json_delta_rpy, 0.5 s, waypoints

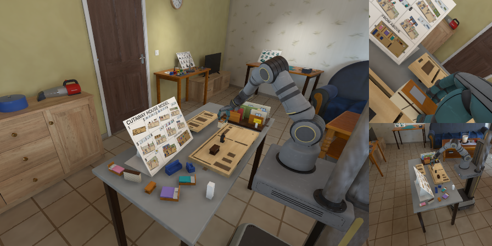R 488 -215 122, 0 4 -100, 100 0 0, 19, tips 12 24 104, 20 55 105, 5 56 105. Base. Camera 89 784 637, 51 -73 -46, -81 -58 2

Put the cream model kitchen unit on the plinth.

{"arm": {"position": {"x": 1.3, "y": -72.3, "z": -69.1}, "rotation": {"roll": 0.0, "pitch": 0.0, "yaw": 0.5}, "grip": 0.05, "thumb": {"thumb_x": 3.0, "thumb_y": 18.0, "thumb_z": -6.0}, "index": {"index_x": -1.1, "index_y": -8.5, "index_z": -2.3}, "middle": {"middle_x": -0.5, "middle_y": -9.7, "middle_z": -4.1}}, "base": {"forward": 0.0, "left": 0.1, "turn_left": 0.0}}
